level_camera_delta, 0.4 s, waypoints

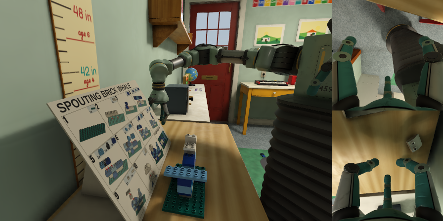R -34 273 804, 0 100 -2, -65 2 76, 45, tips 0 -31 147, 26 16 147, -26 15 146. L 362 58 309, 0 100 0, -53 0 85, 142, tips 0 82 147, 71 -41 147, -71 -41 147. Base. Camera 334, 0 27 96, 100 0 0

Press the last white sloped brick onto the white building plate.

R456511493501494500500i499500500m500500500 L500500500500500500500 B500500500
